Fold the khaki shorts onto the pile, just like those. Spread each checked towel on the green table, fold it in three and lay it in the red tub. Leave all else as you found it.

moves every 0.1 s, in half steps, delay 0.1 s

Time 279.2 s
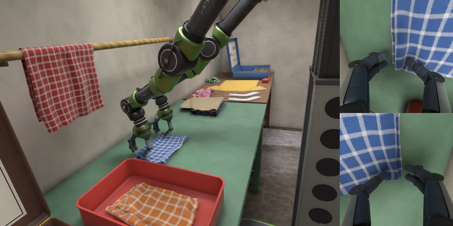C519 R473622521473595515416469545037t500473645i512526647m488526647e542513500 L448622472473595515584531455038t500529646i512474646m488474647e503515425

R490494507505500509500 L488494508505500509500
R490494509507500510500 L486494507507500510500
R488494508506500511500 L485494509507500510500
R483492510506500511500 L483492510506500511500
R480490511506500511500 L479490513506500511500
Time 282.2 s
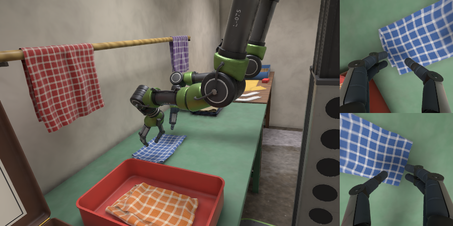C519 R492607509480597515510487599037t500472645i512526647m488526647e585536488 L466607464477597509579513559036t500527646i512474646m488474647e533536397

R528508482488534493500 L528510486499466487500
R527510484488532493500 L525510487499468487500
R524512485490530493500 L523510488499468487500
R522512486490530493500 L523512488499470487500
R521512487490528493500 L523512488499472488500
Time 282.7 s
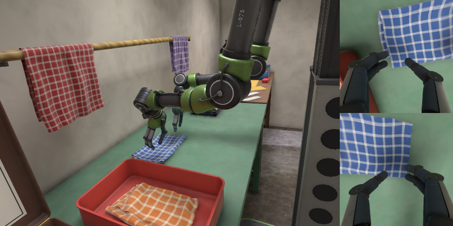C519 R497610506488599511531493595037t500472645i512526647m488526647e588537486 L471610462485599505565507576036t500527646i512474646m488474647e536536395

R521512487492526494500 L520512489498474490500
R518512488492524494500 L519512491500476491500
R516512489493522495500 L517512492500478491500
R515510491493520495500 L517510492500480491500
R511508494 L511508494
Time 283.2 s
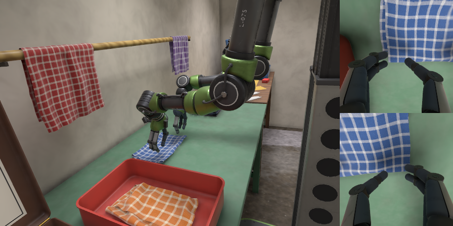C519 R500612503494600507546497588037t500472645i512526647m488526647e591537486 L475612460491600502552503585036t500527646i512474646m488474647e538537393

hold
R503500497498504499500
L501498498500498500500
hold
hold
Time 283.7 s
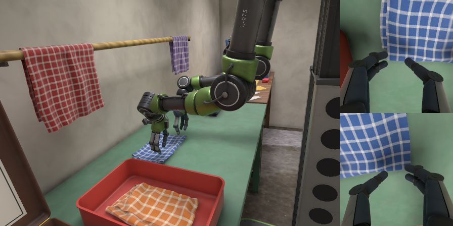C519 R501613503495600506550498587037t500472645i512526647m488526647e591537485 L476613460493600501549503587036t500527646i512474646m488474647e538537393

R499508502 L499506502
R496516505499500497500 L496516505499500497500
R491528509498500495500 L492526508498500495500
R488532512498500495500 L487532510496500494500
R487536514496500494500 L487536510496500494500
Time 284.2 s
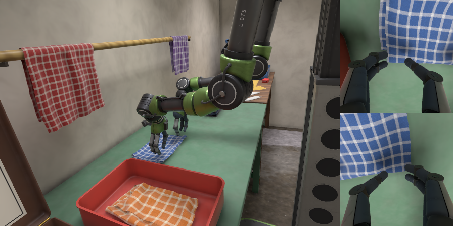C519 R500616504497600505550497587037t500472645i512526647m488526647e588537487 L475616461495600500549503587036t500527646i512474646m488474647e535536395

R490538513496500494500 L486536511496500494500
R491534511496500494500 L490532509
R491528509 L490528507498502495500
R495518507499500497500 L494518504
hold
